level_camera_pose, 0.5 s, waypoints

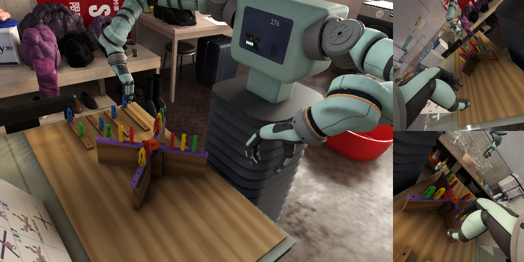R -194 495 915, 1 100 -3, 49 -3 -87, 15, tips 13 20 104, 13 59 105, 5 36 62. L 174 362 447, 0 100 1, 85 1 -53, 31, tips 12 -18 104, 18 -61 105, 4 -62 105. Base. Camera 703, 5 55 83, 100 -9 0
R452624479501600497549497413015t500500500i500500500m500500500 L543591362500600501585501447031t500500500i500500500m500500500 B500500500

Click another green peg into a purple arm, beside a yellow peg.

R433629479499600499493499400015i500499500 Li500501500
